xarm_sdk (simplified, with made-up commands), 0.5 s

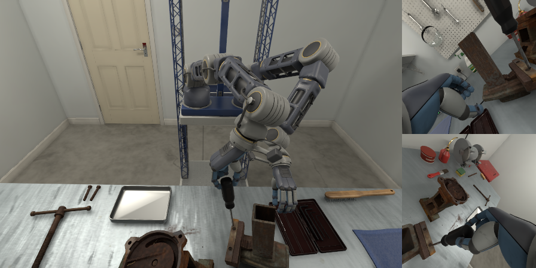R 871 -36 261, 5 17 -98, 10 -98 -16, 14, tips 12 21 104, 14 58 105, 5 38 53, -9 36 47. L 838 133 131, 42 -7 -90, -90 -9 -42, 30, tips 13 -18 105, 18 -61 105, 3 -60 105, -10 -61 102. Camera 1237 -97 667, -82 -1 -57, -2 100 0
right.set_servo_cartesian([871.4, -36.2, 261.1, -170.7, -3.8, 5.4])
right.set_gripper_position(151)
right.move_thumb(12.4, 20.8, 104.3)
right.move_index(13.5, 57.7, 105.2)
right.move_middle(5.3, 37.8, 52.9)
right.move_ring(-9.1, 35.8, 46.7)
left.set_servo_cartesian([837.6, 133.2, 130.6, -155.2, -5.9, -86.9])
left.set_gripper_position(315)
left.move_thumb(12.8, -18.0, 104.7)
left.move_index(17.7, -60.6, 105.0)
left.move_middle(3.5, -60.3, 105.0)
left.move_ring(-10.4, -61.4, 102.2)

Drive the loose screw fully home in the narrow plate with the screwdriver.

right.set_servo_cartesian([871.1, -36.4, 265.4, -174.9, -9.5, 43.3])
right.set_gripper_position(1)
right.move_thumb(18.9, 54.9, 89.2)
right.move_index(18.5, 24.6, 89.6)
right.move_ring(-9.1, 35.9, 46.6)
left.set_servo_cartesian([837.5, 133.5, 131.2, -155.2, -5.9, -86.9])
left.set_gripper_position(320)
left.move_thumb(12.8, -17.6, 103.9)
left.move_index(17.6, -61.4, 105.3)
left.move_middle(3.5, -60.5, 105.0)
left.move_ring(-10.5, -61.6, 102.2)
